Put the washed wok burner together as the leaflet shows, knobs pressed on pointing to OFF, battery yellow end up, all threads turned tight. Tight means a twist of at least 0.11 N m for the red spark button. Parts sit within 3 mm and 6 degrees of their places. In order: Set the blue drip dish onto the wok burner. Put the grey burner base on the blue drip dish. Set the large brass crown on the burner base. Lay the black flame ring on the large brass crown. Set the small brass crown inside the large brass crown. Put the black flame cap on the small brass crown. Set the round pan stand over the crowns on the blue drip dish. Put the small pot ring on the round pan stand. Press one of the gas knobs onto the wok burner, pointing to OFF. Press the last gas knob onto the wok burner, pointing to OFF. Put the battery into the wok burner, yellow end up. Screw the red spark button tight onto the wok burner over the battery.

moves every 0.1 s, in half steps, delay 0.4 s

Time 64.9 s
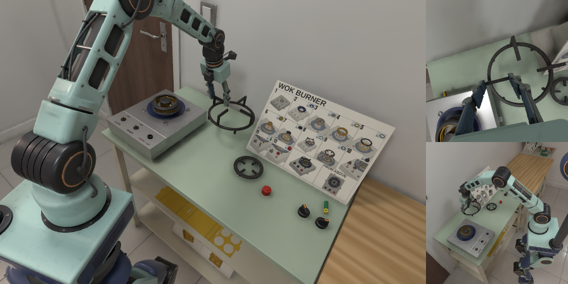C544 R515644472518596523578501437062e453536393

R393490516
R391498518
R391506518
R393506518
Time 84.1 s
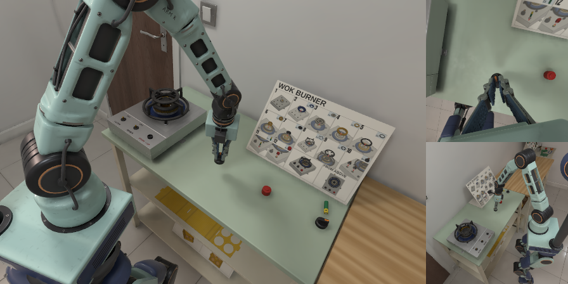C544 R511661404505599516598499478011e465522361

R405488551500514502500
R405490551502512502500
R404490553502512502500
R405490551500514502500
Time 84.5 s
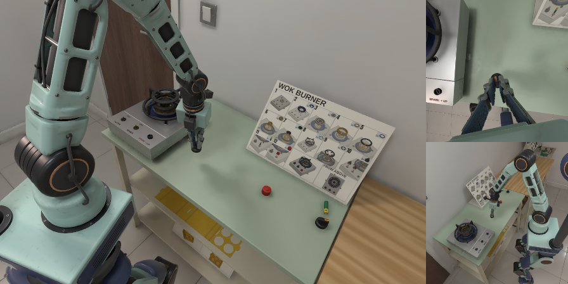C544 R490659415506599516595499469011e452519365

R403490551500514500500
R403490551502514500500
R405490551502514502500e442504517
R405490551500514502500e443508520
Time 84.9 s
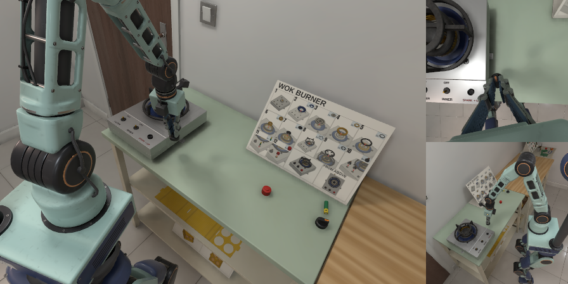C544 R469656427507599515591500459011e439518368

R402490553500514502500
R403490551502514500500
R405494551502512500500
R407496550502512502500
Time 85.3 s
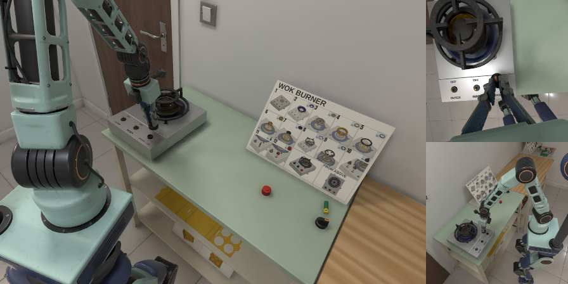C544 R449654438509599514586500450011e427519372

R415502543500514502500
R444510528
R475516514502504500500
R495512505
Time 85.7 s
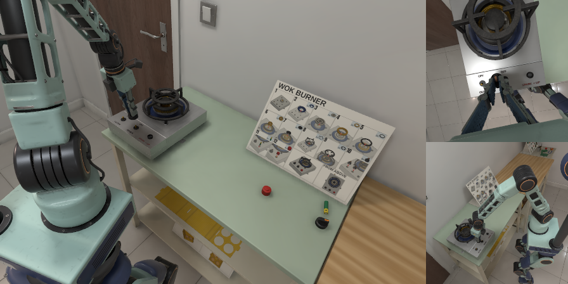C544 R430653448511598514582499442011e418521376

hold
R500502500
hold
hold
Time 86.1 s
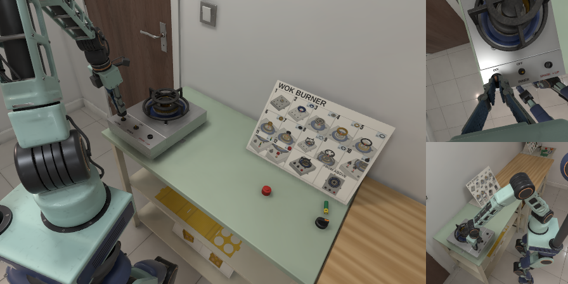C544 R420655454511598514578500437011e410525380

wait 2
R502508498498500500500
R502516498496502499500
R502518500
R500518500500500500500
R500518500
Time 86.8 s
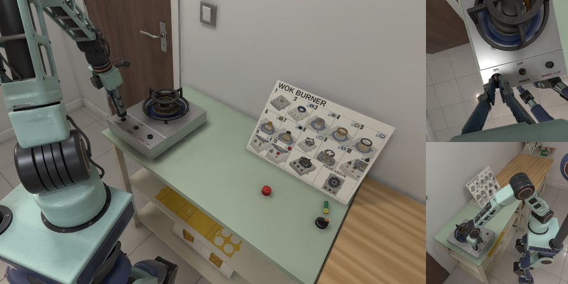C544 R420656454511598514578500437011e411526381

R500518498
hold
hold
R500516500
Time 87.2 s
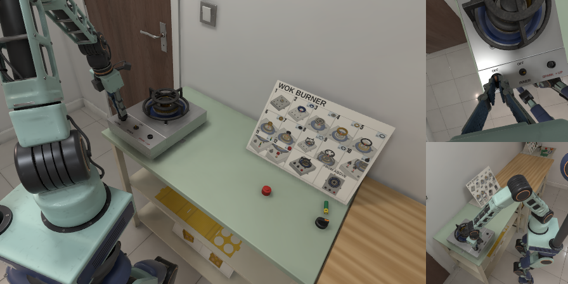C544 R420660453511599512578499437011e410528384

R502524500
R502532502
R502538502
R502538502
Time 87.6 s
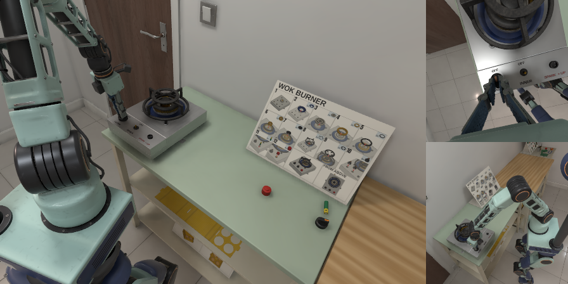C544 R420661453511599512578499437011e410528384

hold
hold
R502528500
R500518500
